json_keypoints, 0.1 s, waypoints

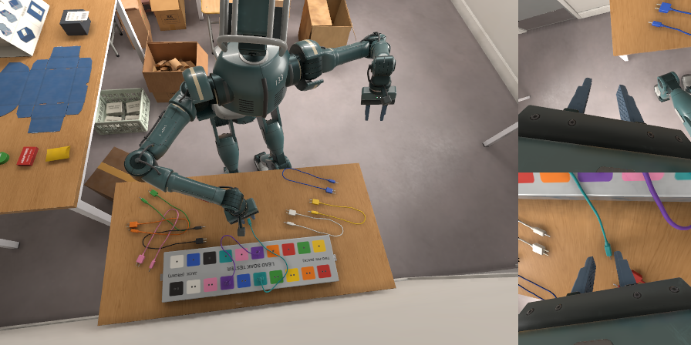R 477 -185 74, 12 20 -97, 1 -98 -20, 32. L 315 398 256, 35 13 -93, -53 -79 -31, 42. Base. Camera 697 -267 1045, -37 18 -91, 36 93 4
{"right": {"points": [462.4, -209.6, 190.9, 476.5, -159.9, 79.5, 477.3, -210.6, 69.1]}, "left": {"points": [273.3, 382.6, 367.1, 298.6, 373.2, 246.1, 331.3, 422.6, 265.1]}, "base": [0.0, 0.0, 0.000]}

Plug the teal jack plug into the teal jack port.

{"right": {"points": [461.5, -208.9, 191.2, 476.2, -160.1, 79.5, 476.9, -210.9, 69.4]}, "left": {"points": [272.2, 382.2, 367.8, 297.6, 372.8, 246.8, 330.3, 422.2, 265.8]}, "base": [0.6, -0.2, 0.000]}
